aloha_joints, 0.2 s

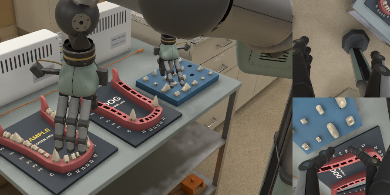R joints 63 80 -102 112 -55 -18 -8, 336 -434 120, 0 0 -100, -57 82 0, 26, tips 0 -23 145, 23 101 130, 0 21 147, -23 102 129. L joints 133 60 -129 126 -78 17 -119, 425 317 403, 0 0 -100, 0 -100 0, 126, tips 0 76 145, 23 -74 147, 0 -74 147, -23 -74 147. Torso joints 902. Base. Camera 203 929 882, 13 -83 -54, -98 -18 5
[2.323, 1.040, -2.243, 2.192, -1.364, 0.288, -2.083, 1.00, 0.000, 0.076, 0.145, 0.023, -0.074, 0.147, 0.000, -0.074, 0.147, -0.023, -0.074, 0.147, 1.102, 1.402, -1.777, 1.950, -0.960, -0.307, -0.145, 0.21, 0.000, -0.023, 0.145, 0.023, 0.101, 0.130, 0.000, 0.021, 0.147, -0.023, 0.102, 0.129, 0.902, 0.000, 0.000, 0.000]

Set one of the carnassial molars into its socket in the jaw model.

[2.323, 1.040, -2.243, 2.192, -1.364, 0.288, -2.082, 1.00, 0.000, 0.076, 0.145, 0.023, -0.074, 0.147, 0.000, -0.074, 0.147, -0.023, -0.074, 0.147, 1.100, 1.422, -1.777, 1.932, -0.950, -0.289, -0.343, 0.21, 0.000, -0.022, 0.145, 0.023, 0.103, 0.130, 0.000, 0.021, 0.146, -0.023, 0.103, 0.129, 0.902, 0.000, 0.000, 0.000]
